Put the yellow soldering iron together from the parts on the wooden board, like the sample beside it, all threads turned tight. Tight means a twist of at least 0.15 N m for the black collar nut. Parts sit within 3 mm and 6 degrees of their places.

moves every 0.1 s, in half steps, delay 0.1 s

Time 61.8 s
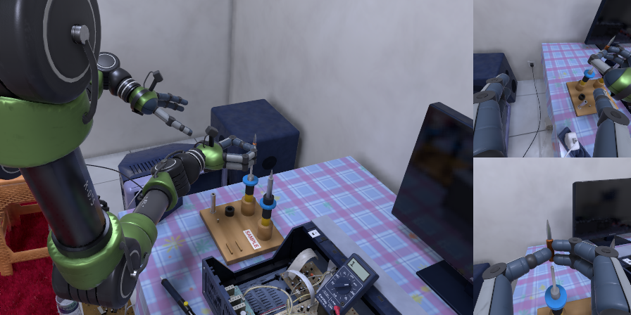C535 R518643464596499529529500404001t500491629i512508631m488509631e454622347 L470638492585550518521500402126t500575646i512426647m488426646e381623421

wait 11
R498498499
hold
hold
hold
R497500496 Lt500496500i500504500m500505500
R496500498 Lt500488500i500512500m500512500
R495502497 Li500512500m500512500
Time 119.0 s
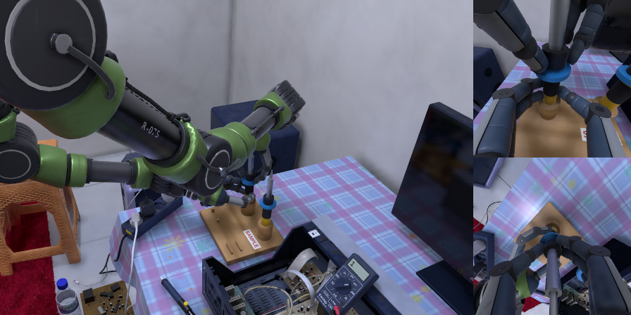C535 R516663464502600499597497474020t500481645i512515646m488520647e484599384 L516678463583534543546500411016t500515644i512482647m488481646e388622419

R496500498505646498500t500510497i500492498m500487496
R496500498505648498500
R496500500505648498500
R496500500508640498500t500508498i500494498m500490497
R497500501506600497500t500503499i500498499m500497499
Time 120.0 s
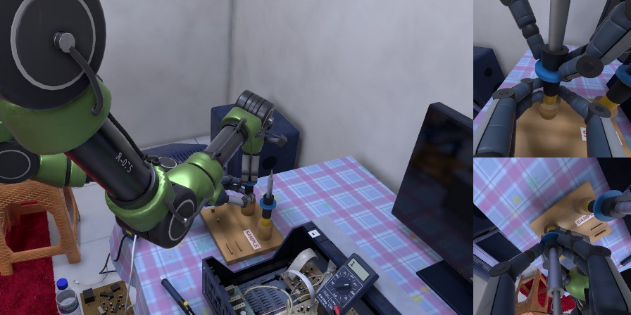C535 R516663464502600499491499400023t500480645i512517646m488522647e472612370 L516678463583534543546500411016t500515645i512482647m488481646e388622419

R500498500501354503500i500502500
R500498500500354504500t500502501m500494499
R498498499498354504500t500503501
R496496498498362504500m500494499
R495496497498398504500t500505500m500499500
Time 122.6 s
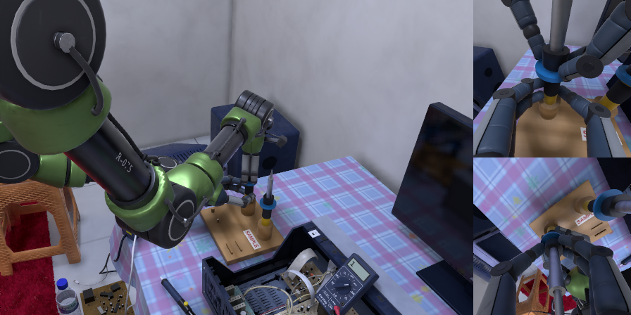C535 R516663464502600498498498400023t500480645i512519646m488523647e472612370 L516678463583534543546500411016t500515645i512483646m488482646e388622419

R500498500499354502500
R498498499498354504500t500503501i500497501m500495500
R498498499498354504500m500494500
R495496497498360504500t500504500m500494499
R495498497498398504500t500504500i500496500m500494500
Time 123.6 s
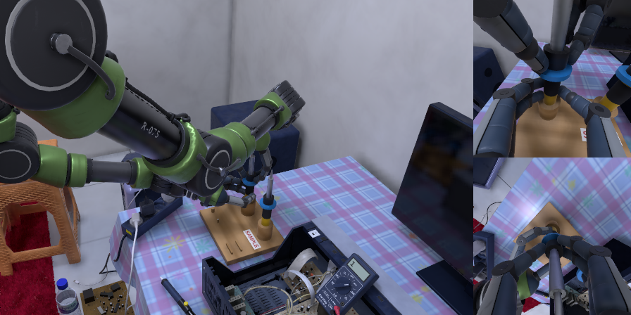C535 R516663464502600499597497474019t500482645i512516646m488519647e484599384 L516678463583534543546500411016t500515645i512483646m488482646e388622419

R497500496504646500500
R496500498505648498500
R496500498505648498500
R496498498505640498500t500509497i500494498m500492498
R496498500505600498500t500503499i500498499m500497499
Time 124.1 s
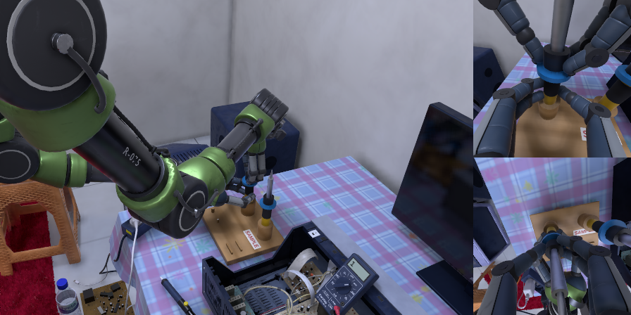C535 R517663464502600498523497403018t500483645i512516646m488519646e475610372 L516678463583534543546500411016t500515645i512483646m488482646e388622419

R496498500504548497500t500499500i500501500m500501500
R496500500501476498500t500498500i500502500m500503500
R496500498498418499500t500497500i500503500m500504500
R498500499498378499500t500496500i500504500m500504500
R498500499499362502500m500502500
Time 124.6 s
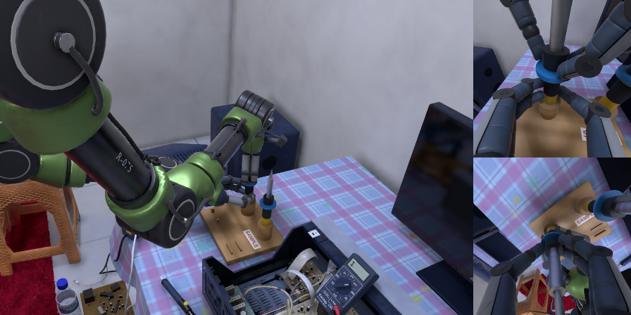C535 R516663464502600498499498400023t500480645i512519646m488521646e472612370 L516678463583534543546500411016t500515645i512483646m488482646e388622419

R500498500499356502500i500503500
R498498499498354504500t500503500i500496500m500496500
R498498499498352504500m500495500
R496496498497360505500t500504500
R495496497499398506500t500504500i500496500m500501500
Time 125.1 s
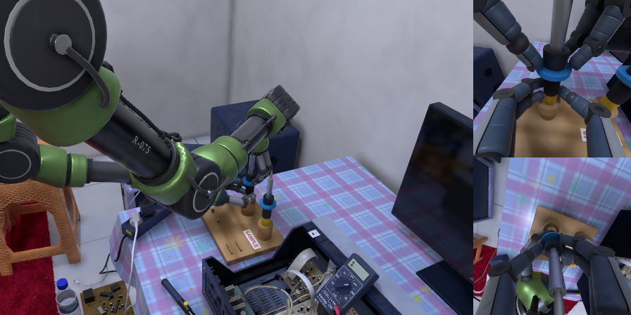C535 R517663464504600499583496444024t500479645i512519646m488521647e482603380 L516678463583534543546500411016t500515645i512483646m488482646e388622419

R495498497500450504500t500503499i500499499m500497499
R496500495500522500500t500505498i500497499m500494498
R498500495501582498500t500507497i500495498m500492498
R500500496503624499500t500506498
R499500497504642500500t500507498i500495499m500493498
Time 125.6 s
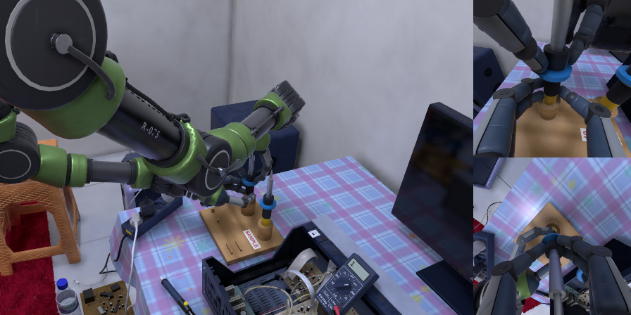C535 R516663464502600499597497474019t500482645i512516646m488520646e484599384 L516678463583534543546500411016t500515645i512483646m488482646e388622419

R496500498504648500500t500508498m500492498
R496500498504648500500t500509497i500494499m500491498
R495500497505648498500t500510497i500493498
R496500500505640498500t500511496i500492497m500490497
R496498500506602497500t500512496m500490497
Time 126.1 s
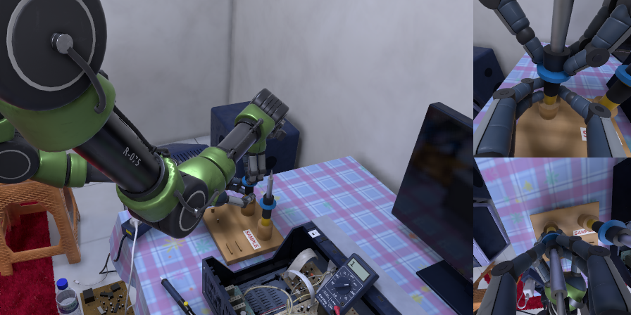C535 R517663464502600498523497403018t500482645i512515646m488519647e475610372 L516678463583534543546500411016t500515645i512483646m488482646e388622419

R495498502505558498500
hold
hold
hold
hold
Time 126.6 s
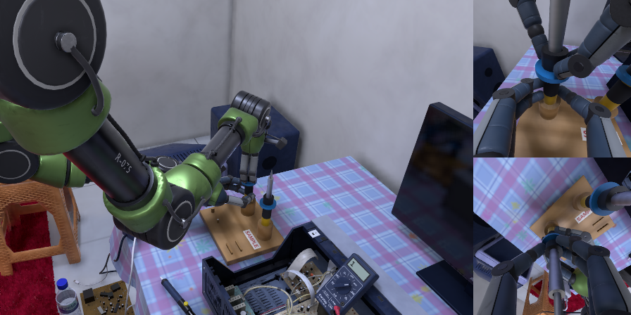C535 R517663464502600499478500402017t500483645i512515646m488519647e471613369 L515678463583534543546500411016t500515645i512482646m488482646e388622419

R496500500t500506498i500496499m500495499
R496500498500492500500t500499500i500499500m500499500
R496500498498454499500t500498500i500502500m500502500
R496502498497410501500t500498500i500503500m500503500
R496502498497376501500t500497500i500504500m500504500 Li500523489m500516494
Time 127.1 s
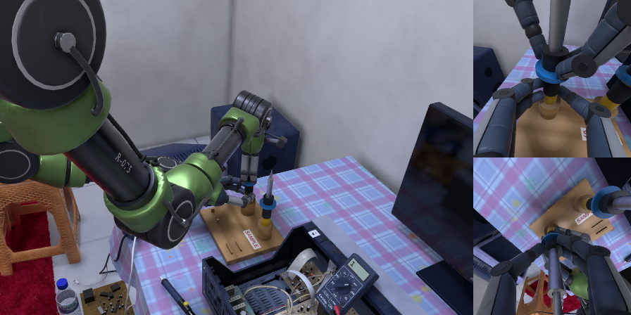C535 R517663464502600499484499401020t500480645i512516646m488519647e471613369 L515678463583534543546500411016t500515645i512483646m488482646e388622419

R498500499499360502500t500496500i500506500m500506500
R500500500501354503500t500495500i500507500m500506500
R499500502500354504500t500503500i500497500m500497500
R497498501498354504500i500496500m500495500
R496496498498360504500t500504500i500496500m500495500
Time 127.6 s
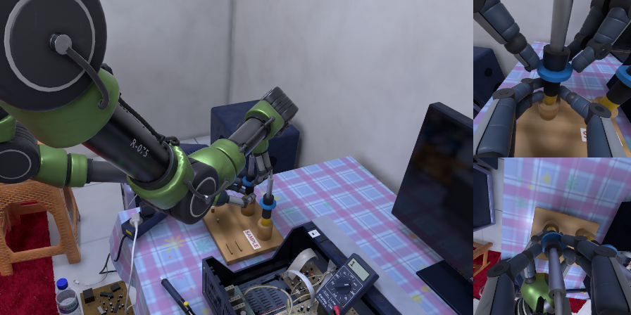C535 R517663464503600499577497436028t500477645i512521646m488523647e480606377 L516678463583534543546500411016t500515645i512483646m488482646e388622419

R495496497498398504500t500501500i500499500m500499500
R496498495498450504500t500504499i500497499m500497499
R497498496499522502500t500509497i500493498m500493498
R497500496502582501500t500512496i500491497m500491497
R499500497503624499500t500511496
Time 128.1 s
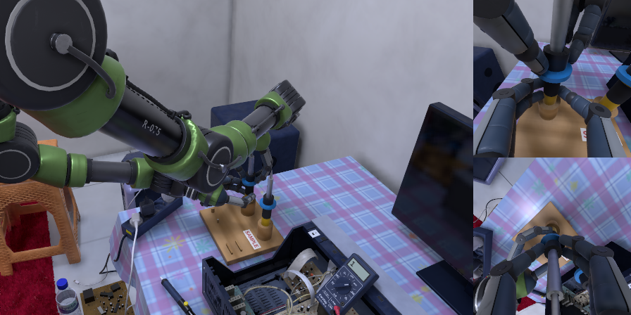C535 R517663464502600499597497474022t500481645i512519646m488521647e485597386 L516678463583534543546500411016t500515645i512483646m488482646e388622419

R497500496504642500500
R496500498505648498500
R496500498505648498500
R496500500505648498500
R496500500505640498500t500510496
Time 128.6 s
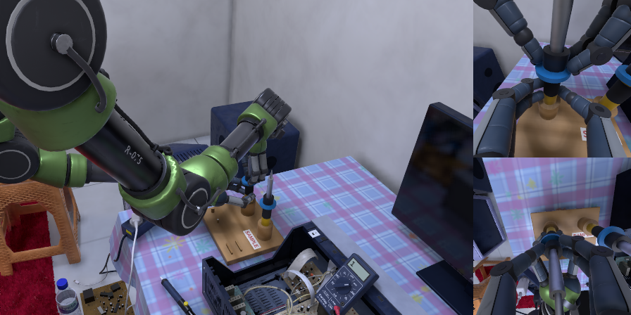C535 R517663464502600498533497406022t500481645i512519646m488521647e476609374 L516678463583534543546500411016t500515645i512483646m488482646e388622419

R495500502505602498500t500506498i500495498m500493498
R495500502505548498500t500499499i500500499m500499499
R496500500503476499500t500495501i500504500m500502500
R498500499500418500500t500494501i500504500m500503500
R501500498498378499500t500494501i500504500
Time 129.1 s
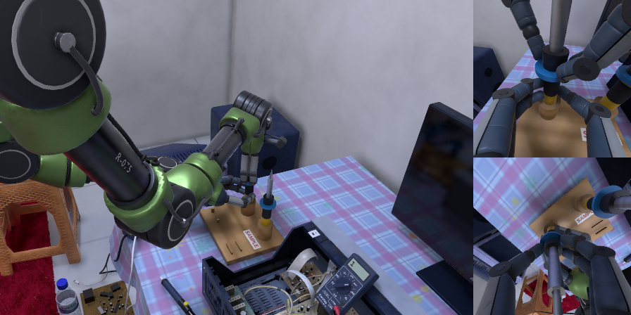C535 R516663464502600498491499400026t500478645i512521646m488522646e471613370 L516678463583534543546500411016t500515645i512483646m488482646e388622419

R500498500499362502500t500497500i500502500
R499498502499356502500t500499500
R497496501500354504500t500504500i500496500m500496500
R498496499498352504500t500505500m500495500
R496496498498360504500t500505500i500496500m500495500
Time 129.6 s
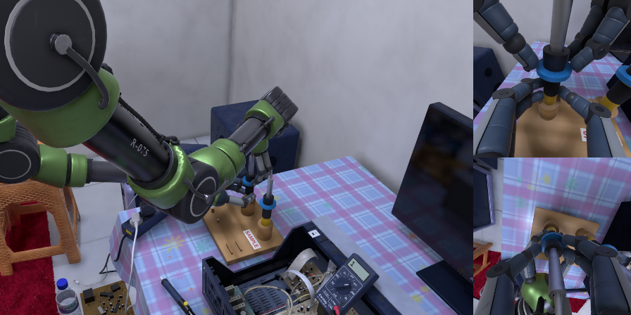C535 R517663464503600498577497436029t500476645i512523646m488522647e480606377 L516678463583535543546500411016t500515645i512483646m488482646e388622419

R495496497498398504500t500505500i500496500m500499500
R495498497500450504500t500505500i500496500
R497500496501522503500t500501500i500499500m500499500
R497500496500584500500t500504498i500497499m500494498
R498500495501624498500t500509496i500493497m500490497
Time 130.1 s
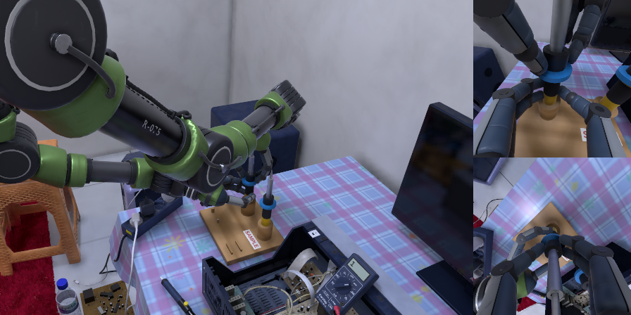C535 R516663464502600499597498474023t500480646i512519647m488521647e485597386 L516678463583535543546500411016t500515645i512483646m488482646e388622419

R497500496503642499500t500511495i500492497m500489496
R496500498505646498500t500512495i500491497m500488496
R496500498505648498500
R496500500505648498500
R496500500508642498500
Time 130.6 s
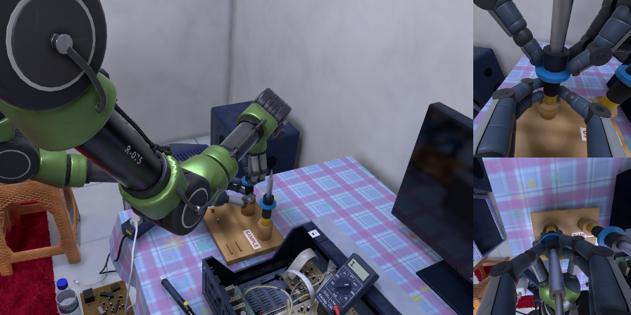C535 R517663464502600497533497406022t500481645i512519646m488521647e477609374 L516678463583535543546500411016t500515645i512483646m488482646e388622419

R495498502508602498500
R495498502505558498500
hold
hold
hold
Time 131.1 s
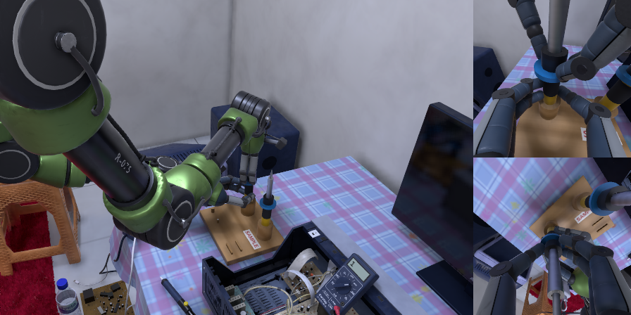C535 R517663464502600499478499402022t500481645i512519646m488521647e471613369 L516678463583535543546500411016t500515644i512482646m488481646e388622419

hold
Rt500510496i500492497m500490496
R497500501500492500500t500504498i500497498m500495498
R496500500500454500500t500497501i500503500m500501500
R496500498499410502500t500494501i500505500m500503500
R498500499499376502500t500493501
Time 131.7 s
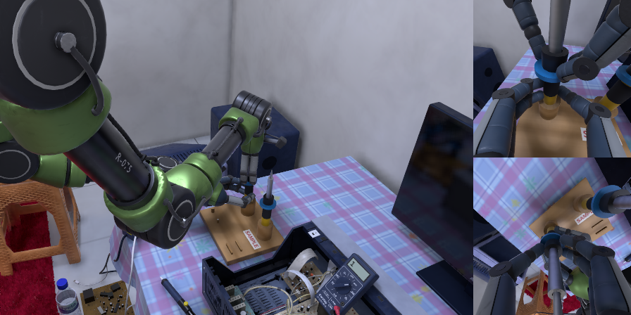C535 R516663464502600498490498400024t500480645i512521646m488521647e471613370 L516678463583534543546500411016t500515645i512482646m488481646e388622419

R500500500499360502500t500496500
R500498500499354502500
R499498502501354503500t500504500i500496500m500495500
R498496499500354504500
R496496498498360504500t500504500i500496500m500495500
